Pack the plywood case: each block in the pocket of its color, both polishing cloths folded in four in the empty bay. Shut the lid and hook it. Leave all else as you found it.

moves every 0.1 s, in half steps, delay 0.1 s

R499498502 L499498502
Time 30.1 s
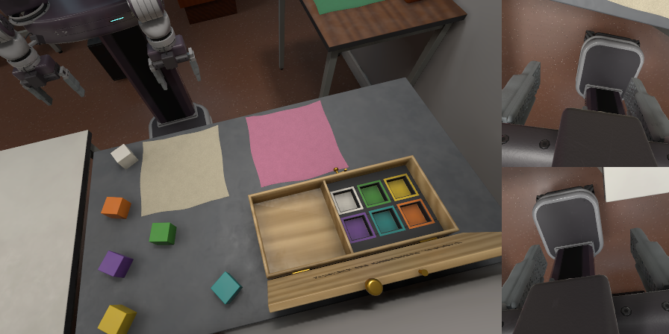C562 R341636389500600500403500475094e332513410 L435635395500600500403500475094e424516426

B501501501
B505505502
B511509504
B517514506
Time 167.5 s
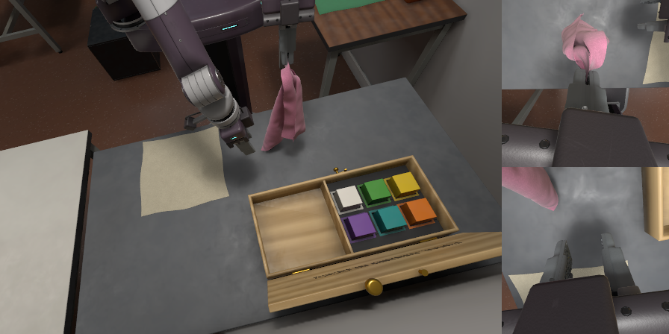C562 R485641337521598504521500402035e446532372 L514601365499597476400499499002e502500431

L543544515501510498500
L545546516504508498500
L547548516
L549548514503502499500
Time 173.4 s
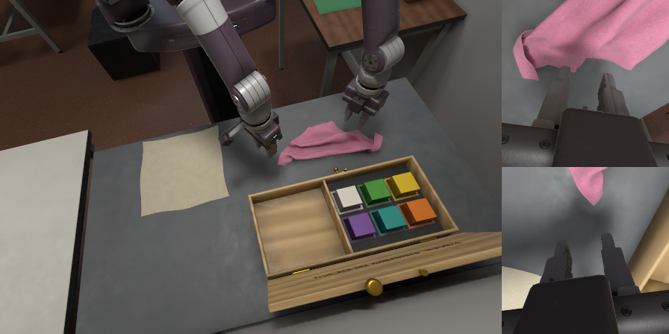C562 R499652340508600504570497429035e459546373 L561658365500600501431500573033e537541394

R524520504495466504497 L458502519500534500500
R527520507495466504500 L458502519499534502500
R525520505495466504500 L458504519501534503503
R525520505495466504500 L459504518502532501500e479500502
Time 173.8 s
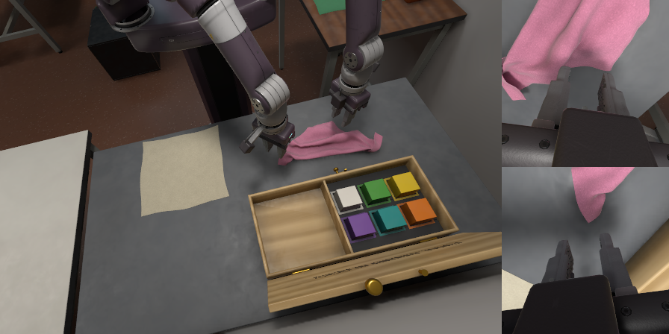C562 R505657341503600502587499450032e464553375 L552659369500600501453499588036e533539394

R524518504495468504500 L463502515500530500500
R518512505495476504500 L468500514500524500500
R513506502496484502500 L478500511500516500500
R505506503 L488500506
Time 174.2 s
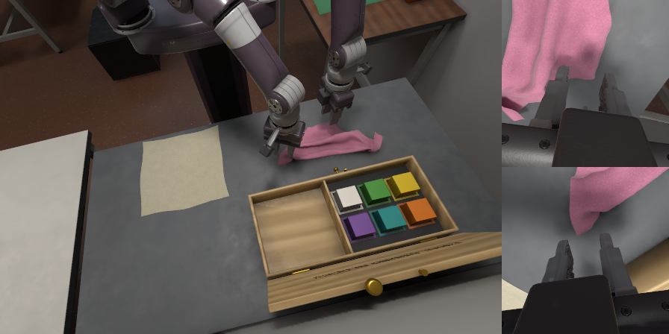C562 R509660341499600500595501467032e467560377 L545660372501600501470500595036e530538395

R501500503498498499500
hold
R497498501
R499500502 L499500502
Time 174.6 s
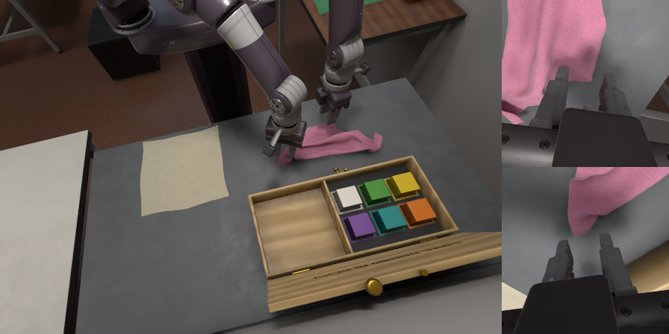C562 R510660341500600499595500468032e467560377 L545660372500600501470499596036e530538395

R502512504 L503512499
R507526507 L511524498
R512536508 L514534497
R512540508501498498500 L514540497
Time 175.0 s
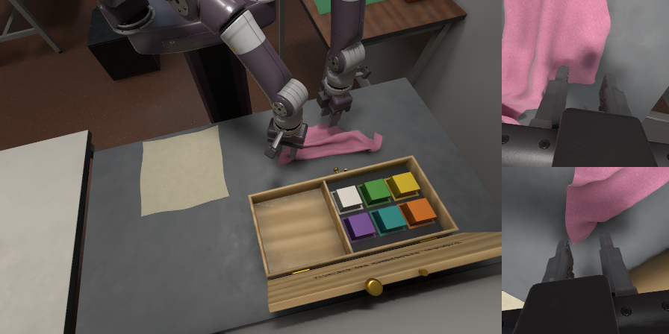C562 R511666342499600499595500468032e469565377 L547665371500600501470499595036e532543393

R505538506 L507538500
R501530503 L502530501
R496516502 L499516502
L497502501498502499497
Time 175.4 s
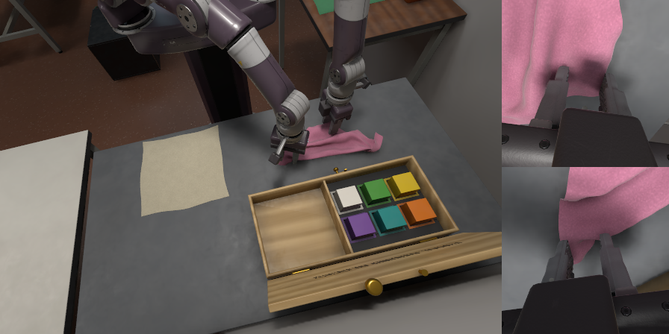C562 R512673343500600500595500469032e469571377 L549672371500600501470499595036e534549391

hold
R499498502 L499498502500500500500
L499498502
hold
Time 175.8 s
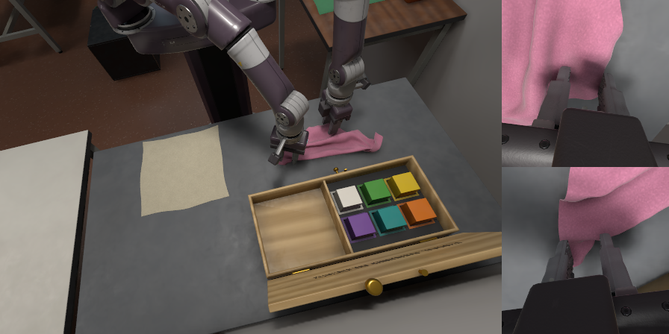C562 R512673343500600500595500469032e469572377 L549672371500600501471499596033e534549391

hold
R496502502 L497502501500500500503
R496510502 L497510501
R496514502 L496514502
R499514502 L499514502500498500497
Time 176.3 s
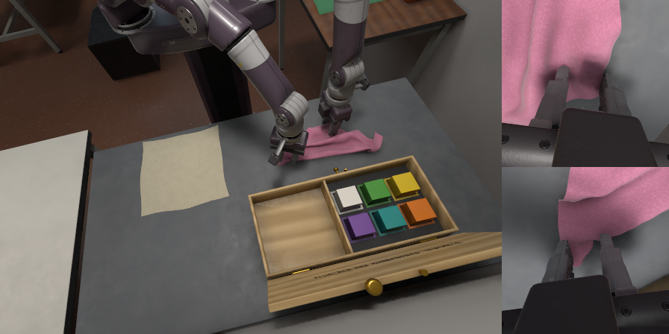C562 R512674343500600500595500469032e469573377 L548674371500600501471499596036e534551390

R499512502 L499510502
R496512502 L498510503500500500500
L498508503
R496510502 L498506503
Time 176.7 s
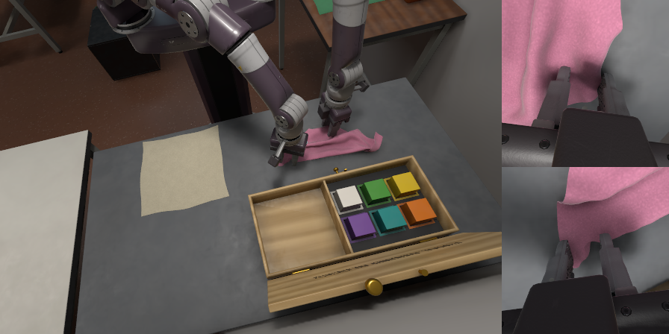C562 R512675343501600499595499469032e469575377 L548675371500600499470501596033e535552390

R496508502 L498506503502500501500
L498506503500500500503
hold
R496506502 L498506503502500501500
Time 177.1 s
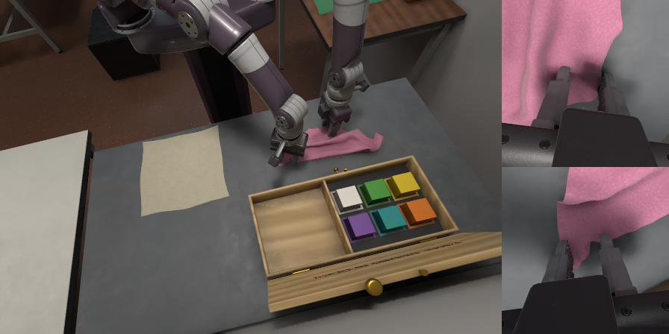C562 R512675343501600499595499469032e469575377 L548675371500600499470501595036e535552391

R498506503502500501492 L499504502502500501490
R497506505
R497506505499500502490 L499506504500500500492
R495508507499500502492 L501506506
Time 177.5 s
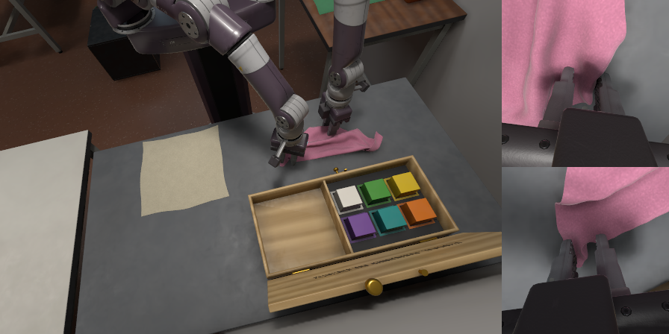C562 R512675343500600500595500469021e470575377 L549675370500600498470502595018e535552391

R497506508500500500490 L500504507500500500491
L501504506
R495508507502500501494 L501506503502502501495
R497508508502500501494 L501506503502502501495
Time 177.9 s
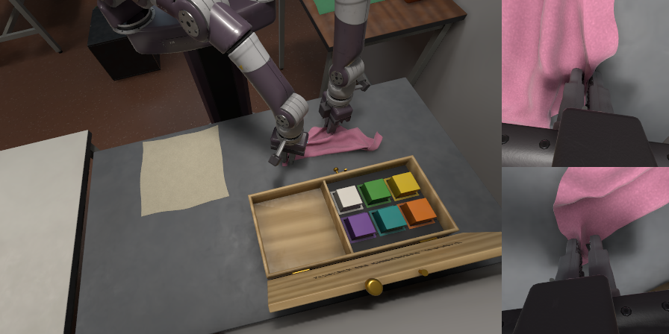C562 R513675344501600500595499469004e470574377 L549675371499600497470502595003e536552391

L502506504
hold
hold
R495502504 L499502504501500498490
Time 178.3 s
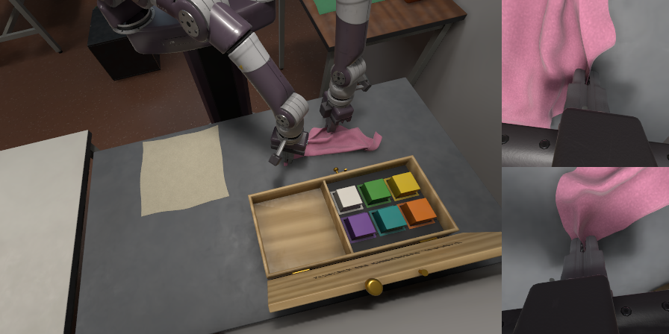C562 R513675344501600500595499469004e470574377 L549675371498600497471502596003e536552391

R495496504 L499496504
R494480501 L498482503
R493462500 L494464501
R489446502499508502500 L492450502
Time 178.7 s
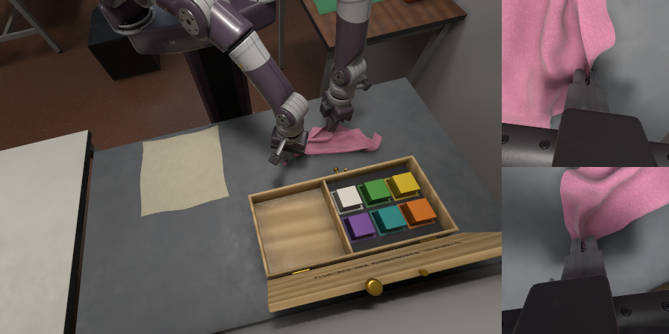C562 R512673344500600500595500469003e469569377 L549672371499600498471502596003e535548392

R482438505499516502495 L492440502
R477442508500526500500 L493436500503502499500
R473448511500532500500 L493432495503504499500
R469454513501534503500 L495432494503504499500
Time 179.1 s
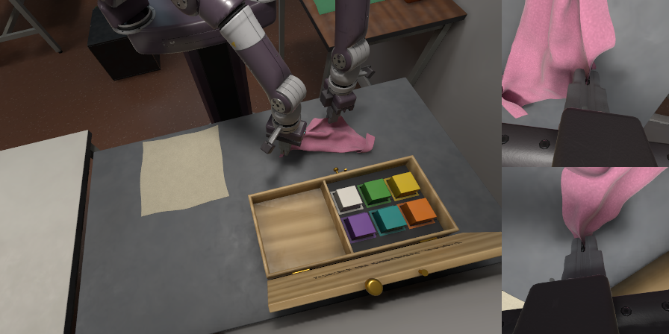C562 R509660345500600500589499455002e467555379 L548659371500600498472502596003e531536396

R468454512501536503500 L496432495503504499500
R468454512501536503500 L500432490504504498500
R469450510499536502500 L499434484501504498500
R469446506499536502500 L500434476501504498500
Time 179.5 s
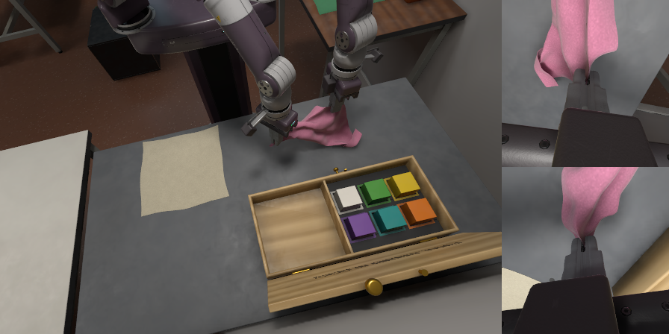C562 R503650348500600499574499433002e462543381 L547644368500600500475501597003e526526400

R473442501497534501500 L504436469
R478436490496532499500 L507440466
R480430479493530500500 L506440463501502498500
R482432473490528500500 L506440463
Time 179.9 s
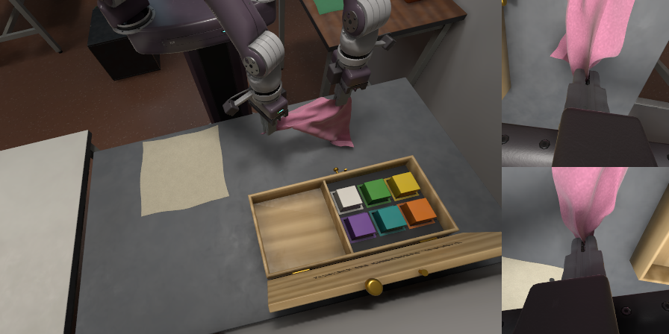C562 R499636346503600496555495417002e457532383 L547631362500600500476500597003e523521402

R490430469490526498500 L506438463500502500500
R492428470491524496500 L505440462
R492430470491522496500 L505442462500502500500
R493430468490522498500 L503442461
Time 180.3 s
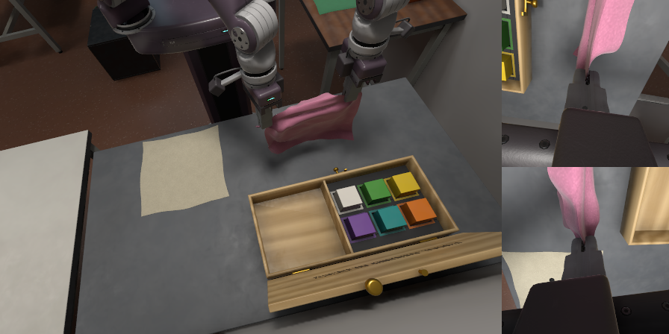C562 R497621339504599488538488408002e451524386 L549618353500600500478500597003e522518402

R494430469490522498500 L503442463
R493442475491520496500 L503452471
R493456483492514497500e492492504 L502464480e503484485
R494476491e496502502 L501480488499502497500e505484486
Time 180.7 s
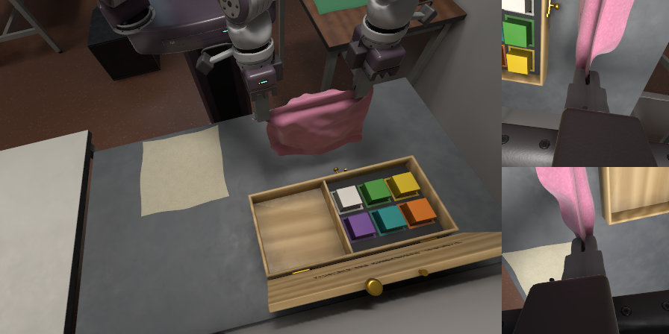C562 R496607333504598481523480405002e448520388 L550607346500600500478500598003e521515400

R494492498499502502500
hold
hold
L502498501500500500500
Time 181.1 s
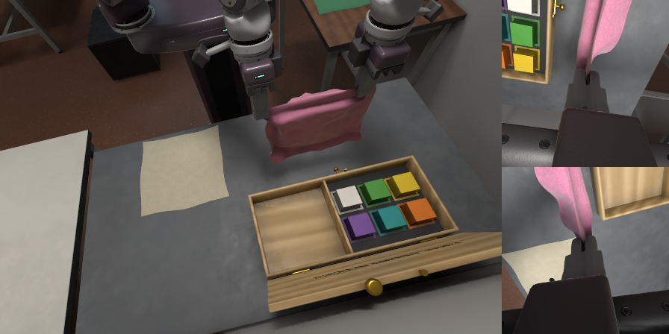C562 R496605332504598480521479404002e447520388 L550605345500600500479500598003e521515399

hold
hold
hold
L501498503
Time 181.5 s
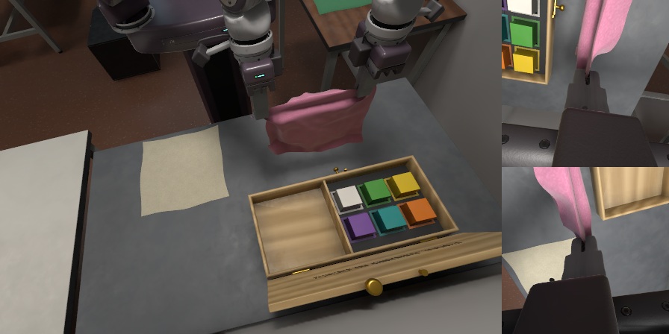C562 R496605332504598480521479404002e447520388 L550605345500600500479500598003e522515399

hold
hold
hold
hold
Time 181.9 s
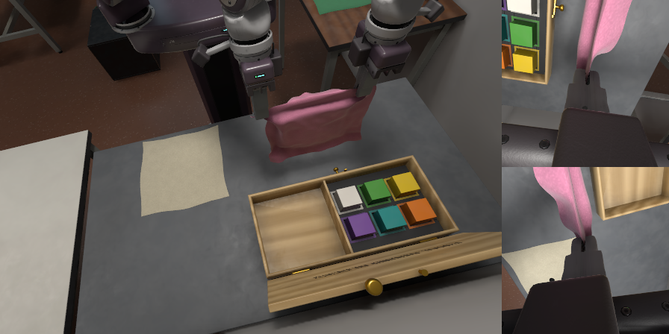C562 R496605332504598479521479404002e447520388 L550605345500600500479500598003e522515399

hold
hold
hold
hold
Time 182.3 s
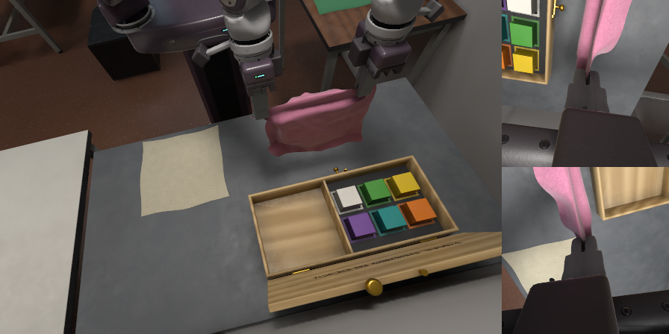C562 R496605332504598480521479404002e447520388 L550605345500600500479500598003e522515399

hold
hold
hold
hold
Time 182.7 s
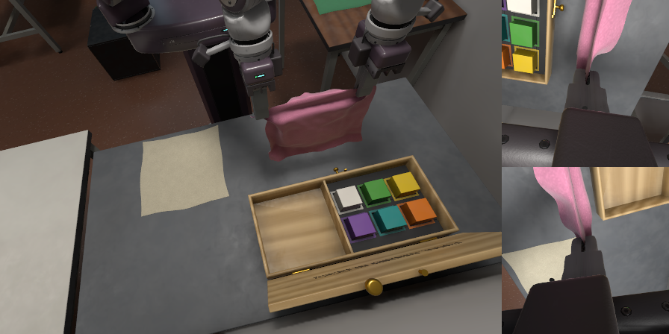C562 R496605332504598480521479404002e447520388 L550605345500600500479500598003e522515399

hold
hold
hold
hold
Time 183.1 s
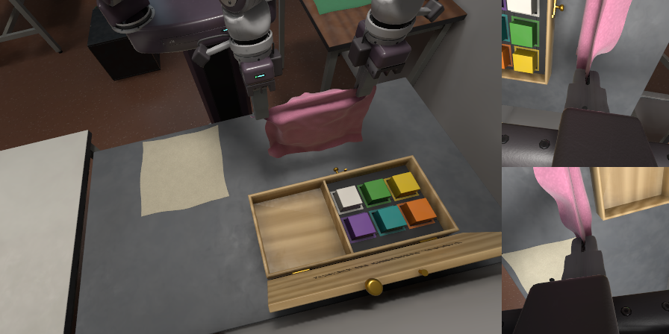C562 R496605332504598480521479404002e447520388 L550605345500600500479500598003e522515399

hold
hold
hold
hold
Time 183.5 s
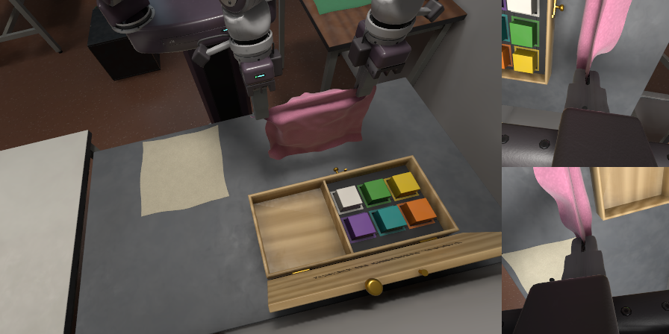C562 R496605332504598480521479404002e447520388 L550605345500600500479500598003e522515399

hold
hold
hold
hold
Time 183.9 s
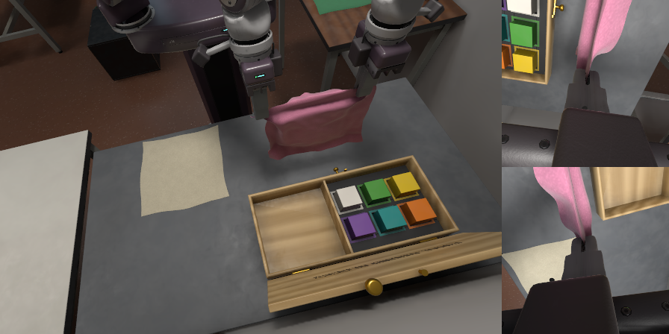C562 R496605332504598480521479404002e447520388 L550605345500600500479500598003e522515399

hold
hold
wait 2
R498520499503500502500 L499518497
R499540497506500502500 L499540494
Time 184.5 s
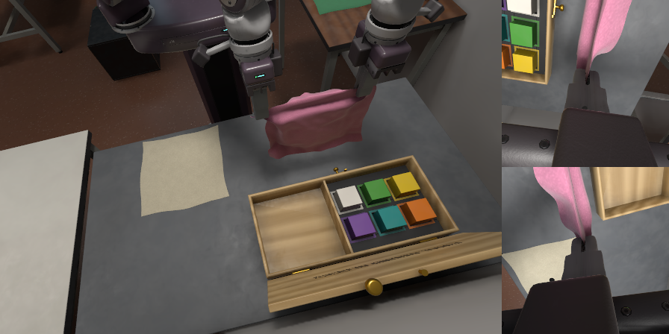C562 R496605332504598480521479404002e448521387 L550606345500600500479500598003e522515398

R500554493508500503500 L501554491
R500560493508500503500 L501558491
R497562501509500501500 L499560502
R493560514510500500500 L496558517
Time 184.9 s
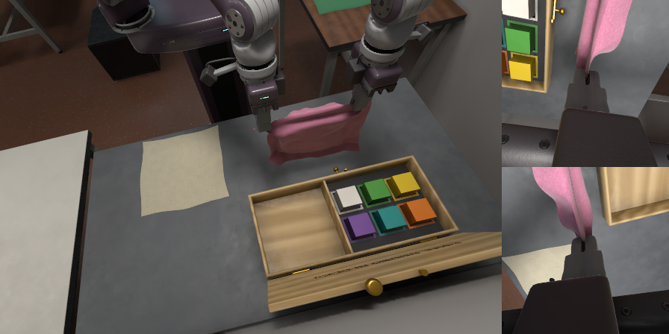C562 R497618331502599486521486403002e452529382 L550618343500600501479499598003e524521393

R490554532509500501500 L492550533
R486550549509500501500 L490544546
R484548555509500501500 L490546554
R483550556508500503500 L487548554
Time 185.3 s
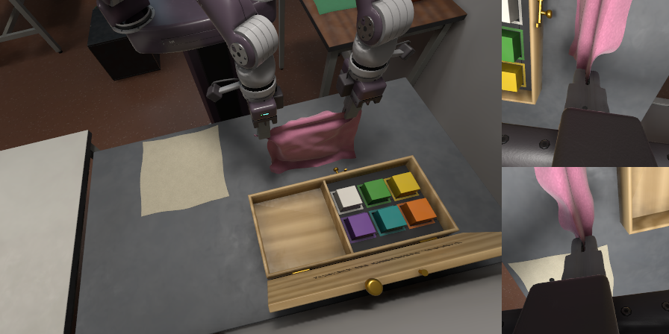C562 R495629338501600493521493402002e453532382 L548629350500600500478500598003e525523394

R484550555506500502500 L487548554
R483552556504498501500 L489550555
R483552556504498501500 L489550555
R485552557504500501500 L487548557
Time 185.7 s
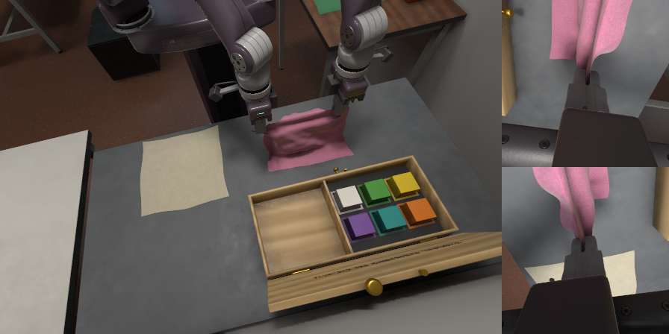C562 R493641349500600497521497402002e456534384 L546641362500600500478500598003e527526395

R482554558503500502500 L487548557
R482552558503500502500 L487548554
R482548554 L489548551
R485548550 L489546551500502500500
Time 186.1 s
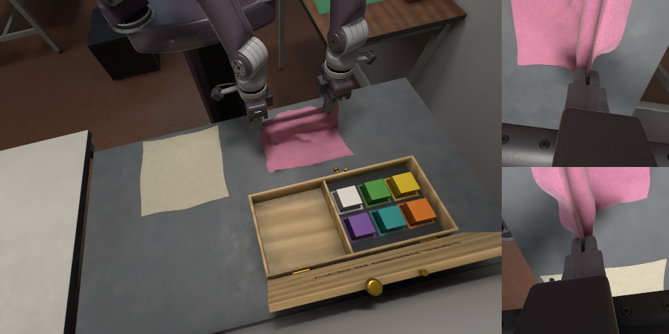C562 R490652361499600499521499402002e459538387 L543652374500600500478500598003e529530395

R484546547 L490542546
R484542545 L490538542
R484540545 L490538542
R485540546502500501500 L490538542
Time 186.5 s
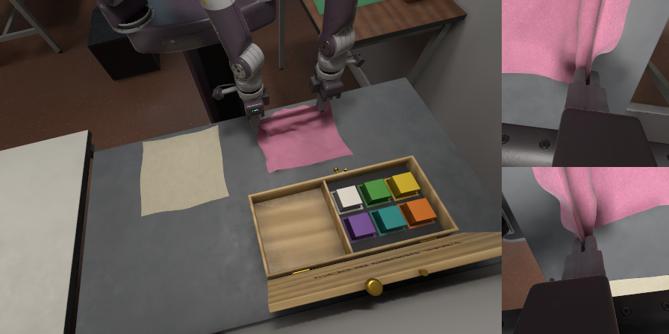C562 R488662371500600499521499402002e462543390 L541662383500600500479500598003e533537395

R484540545 L490538542
R484540545 L492536540
R486536541 L493532539
R486530534500500500528 L496526531499498497527
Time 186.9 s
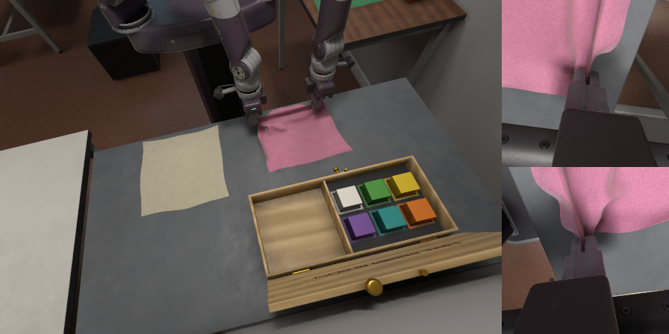C562 R486670380499600500521500402002e465548393 L539671393500600500479500598003e532545401

R489518519 L496514517
L499502504500500500500
L500498500
R499498502 L499496502
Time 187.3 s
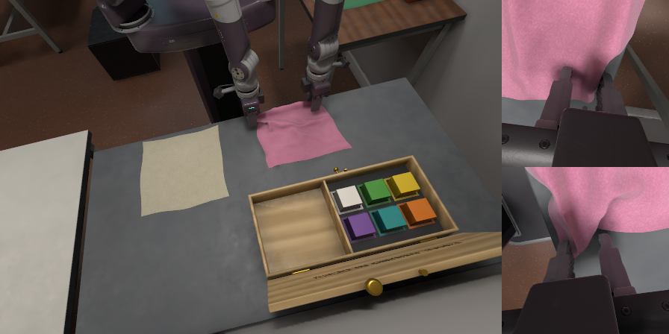C562 R485674383499600500520500402030e466550394 L539674396500600500479500598030e532547403

R498486506 L498484503
R496470509 L497470508
R495458511 L495458511
R496452512 L494452513
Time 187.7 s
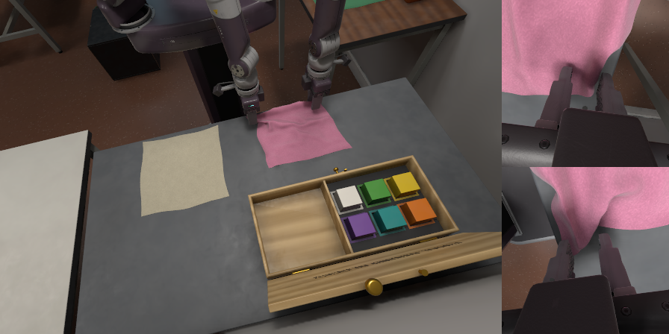C562 R485669384499600500521500402030e464544396 L539669397500600500479500598030e531542405

R496456512 L496456509
R496466509 L497466508
R498482503 L498482506
R499494502 L498494503
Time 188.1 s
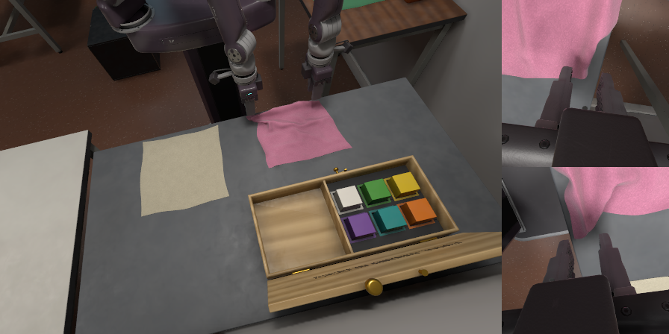C562 R484661386500600499521500402030e462538398 L538661399500600500479500598030e531534406

hold
hold
R508502488500500500503 L506502487500500500504
R518506474500500500509 L517506473500500500510
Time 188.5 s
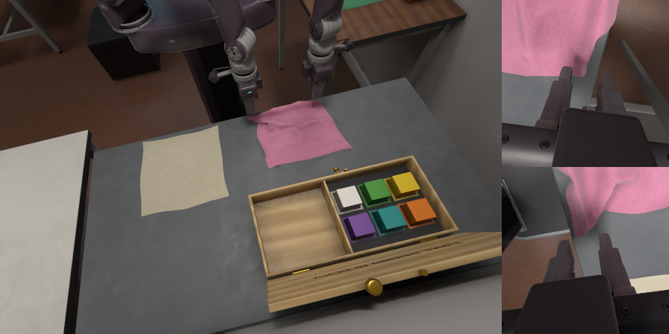C562 R485661386499600500521500402032e462539397 L538661398500600500479500598030e532535405

R531510456 L527510458
R538516446500498500503 L532514447
R532526450 L528526449
R524536458 L520536460
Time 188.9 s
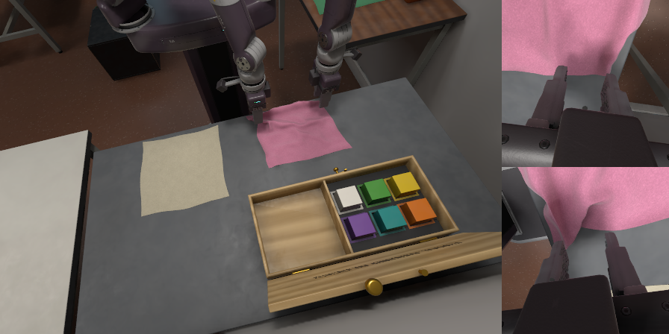C562 R493665375499600500521501402042e465546391 L545665387500600501479499598040e537539395

R513536475 L509536477498500499500
R503532485 L502530487498500499503
R499518494499500497500 L499516494
hold
